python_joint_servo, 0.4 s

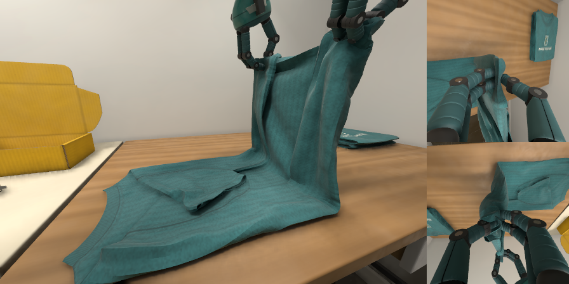R joints 95 73 -26 127 97 -108 -33, 434 -195 277, 36 11 -93, -32 95 -1, 0, tips 0 -8 142, 12 10 144, -12 8 144. L joints 121 23 -53 57 -101 83 -15, 629 -128 278, 32 -39 -86, 18 -87 46, 3, tips 0 11 143, 12 -10 144, -12 -9 144. Torso joints 406. Base. Head 0 15. Camera 192 0 183, 97 0 -26, 0 -100 0
right.servo_j([1.666, 1.278, -0.456, 2.213, 1.695, -1.893, -0.577])
right.gripper.move(0.000)
right.move_thumb(0.000, -0.008, 0.142)
right.move_index(0.012, 0.010, 0.144)
right.move_middle(-0.012, 0.008, 0.144)
left.servo_j([2.112, 0.401, -0.918, 1.002, -1.762, 1.452, -0.263])
left.gripper.move(0.003)
left.move_thumb(0.000, 0.011, 0.143)
left.move_index(0.012, -0.010, 0.144)
left.move_middle(-0.012, -0.009, 0.144)
torso.move(0.406)
base.move(0.000, 0.000, 0.000)
head.move(-0.001, 0.263)

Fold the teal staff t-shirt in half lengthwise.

right.servo_j([1.658, 1.288, -0.449, 2.213, 1.696, -1.890, -0.586])
right.move_thumb(0.000, 0.012, 0.130)
right.move_index(0.012, -0.007, 0.137)
right.move_middle(-0.012, -0.008, 0.136)
left.servo_j([2.115, 0.393, -0.920, 0.991, -1.764, 1.448, -0.264])
left.gripper.move(0.000)
left.move_thumb(0.000, -0.013, 0.130)
left.move_index(0.012, 0.007, 0.136)
left.move_middle(-0.012, 0.007, 0.136)
base.move(0.000, 0.002, 0.000)
